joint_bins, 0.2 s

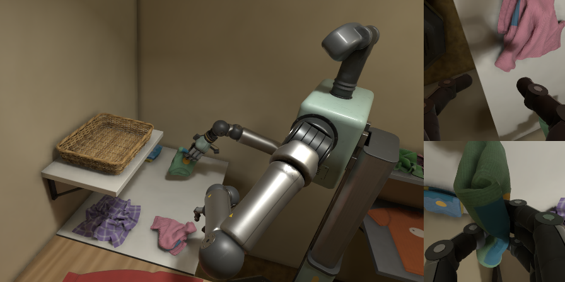R joints 11 4 -17 98 -22 -70 -83, 619 -71 997, 55 19 -81, -52 84 -16, 4, tips 0 -9 144, 23 7 146, 0 13 148, -23 7 146. L joints 15 67 -61 134 -41 -55 -60, 333 223 954, 35 -11 -93, 94 7 34, 51, tips 0 35 145, 23 -102 129, 0 -33 147, -23 -102 129. Torso joints 934. Base. Camera 6 926 1833, 38 -76 -53, -85 -51 13

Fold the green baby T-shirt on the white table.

128 122 135 126 136 125 139 0 128 128 128 128 128 128 128 128 128 128 128 128 128 128 128 128 128 128 128 103 128 128 128 128 128 128 128 128 128 128 128 128 128 128 128 128
